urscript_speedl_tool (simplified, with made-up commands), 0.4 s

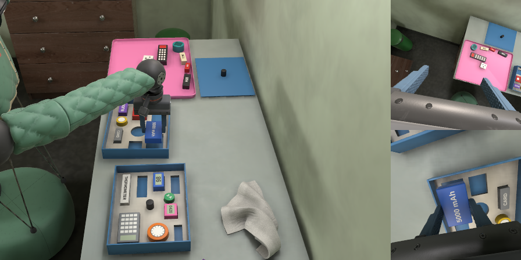R -120 890 1056, 0 100 0, -100 0 -2, 53. L -329 488 1803, 43 90 6, 14 0 -99, 110. Base. Camera 966, 1 65 76, 100 -2 0

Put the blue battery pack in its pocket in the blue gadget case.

right: speedl(in_tool([-0.005, 0.000, 0.000, 0.00, 0.00, 0.00]), a=5)
right: rq_move(154)
left: speedl(in_tool([0.000, -0.001, 0.000, 0.00, 0.00, 0.00]), a=5)
left: rq_move(0)
set_base([0.000, 0.000, 0.000])
